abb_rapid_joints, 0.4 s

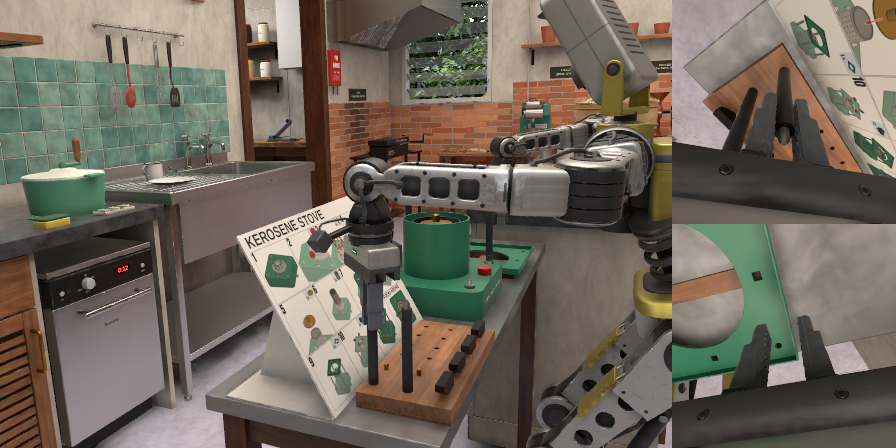R joints 116 82 -121 122 -89 84 40, 343 -349 868, 0 0 -100, -1 -100 0, 26. L joints 82 89 -79 82 89 -93 -142, 362 570 893, 0 0 -100, 69 -72 0, 15. Torso joints 334. Base. Camera 35 1324 1207, 44 -87 -20, -90 -44 -4
T_ROB_R: MoveAbsJ [116.4,81.7,-120.8,122.0,-89.4,84.3,39.6], vmax, fine, tool0;
T_ROB_R: g_MoveTo 26.1;
T_ROB_L: MoveAbsJ [81.7,88.6,-78.9,82.5,89.5,-92.7,-142.1], vmax, fine, tool0;
T_ROB_L: g_MoveTo 15.0;
Set_torso [334.5];
Set_base [0.0,0.0,0.0];

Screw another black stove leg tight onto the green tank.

T_ROB_L: MoveAbsJ [84.7,86.5,-74.8,87.8,89.0,-100.1,-125.4], vmax, fine, tool0;
T_ROB_L: g_MoveTo 0.0;
